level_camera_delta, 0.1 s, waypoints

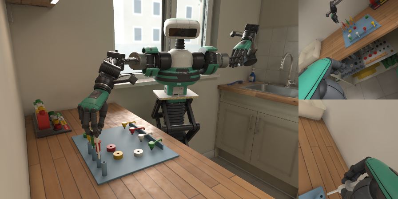R -170 270 602, -4 100 -9, -35 -10 -93, 9, tips 16 35 124, 24 57 125, 6 60 125, -10 40 63, -21 39 57. L 492 101 1144, 0 100 0, 75 0 66, 96, tips 15 12 123, 21 -106 124, 4 -106 125, -13 -107 122, -28 -104 102. Base. Camera 438, 0 26 97, 100 0 0

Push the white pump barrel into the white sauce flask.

R457478516501500500491t501514495i499494498m500491497r500500498l501501498 L499500500500499500500 B500500500
